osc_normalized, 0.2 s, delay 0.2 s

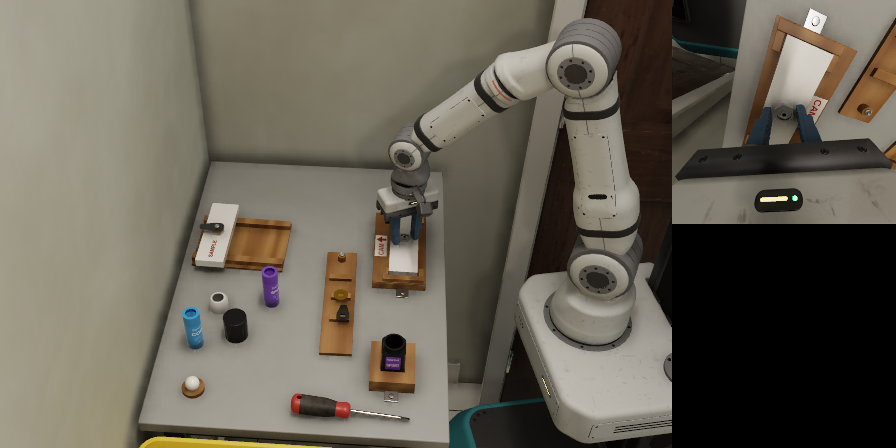R 377 -210 53, 0 0 -100, 98 22 0, 32. Camera 695 1016 1262, -11 -72 -68, -99 14 0

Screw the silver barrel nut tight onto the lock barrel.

[-0.001, 0.001, -0.003, 0.000, 0.000, 0.000, 1.00]
